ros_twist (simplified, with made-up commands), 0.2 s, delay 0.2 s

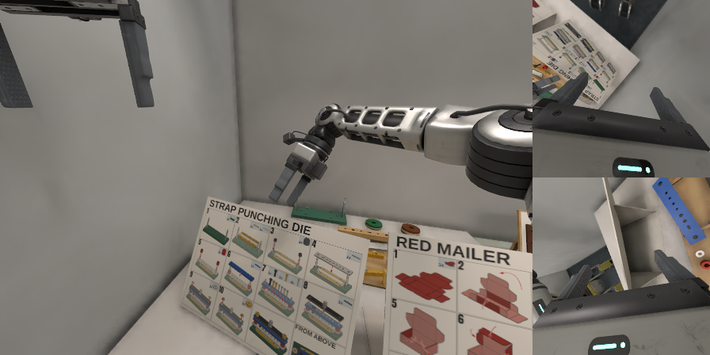R 542 -109 291, -18 55 -81, 71 -50 -50, 110. L 375 148 508, 0 0 -100, 0 100 0, 110. Base. Head -7 21. Camera 132 -12 501, 93 -12 -35, -13 -99 0

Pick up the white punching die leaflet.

right_twist: {linear: {x: -0.024, y: 0.064, z: -0.091}, angular: {x: 0.00, y: 0.00, z: 0.00}}
right_gripper: {position: 0.070}
left_twist: {linear: {x: 0.000, y: 0.000, z: 0.000}, angular: {x: 0.00, y: 0.00, z: 0.00}}
left_gripper: {position: 0.110}
cmd_vel: {linear: {x: 0.000, y: 0.000}, angular: {z: 0.00}}
head: {pan: 0.00, tilt: 0.00}
